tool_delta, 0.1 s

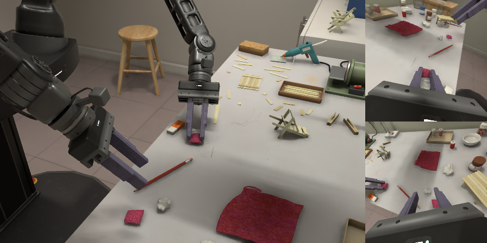R -82 455 518, 63 77 6, 5 4 -100, 49. L 36 542 765, -8 62 -78, -99 0 10, 23. Camera 1313, 0 55 84, 100 0 0

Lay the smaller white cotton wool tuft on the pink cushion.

R499498517503510495500 L500500500500500500499
